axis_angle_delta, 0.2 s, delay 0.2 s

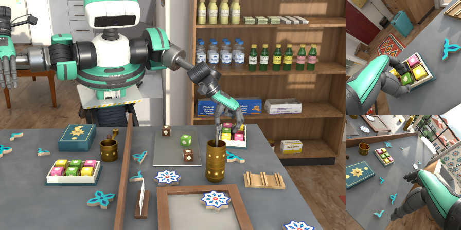R 445 -396 229, 0 0 -100, 100 0 0, 96, tips 15 -12 123, 21 106 124, 4 106 125, -13 107 122, -28 104 102. L 662 273 40, -1 1 -100, -48 -88 0, 35, tips 14 -21 125, 24 -71 125, 6 -70 125, -10 -43 56, -22 -42 51. Base. Camera 1724 -333 602, -86 33 -39, 35 93 0

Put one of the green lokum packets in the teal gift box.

right position: 0.0 0.0 0.0
left position: 0.0 -0.8 2.2; rotation: -0.01 0.07 -1.00 0.7; gripper: 3.6; thumb: 0.0 0.0 0.0; index: 0.0 0.1 0.0; middle: 0.0 -0.2 0.0; ring: 0.0 0.0 0.2; little: 0.1 0.1 0.2
base: 0.0 0.0 0.0
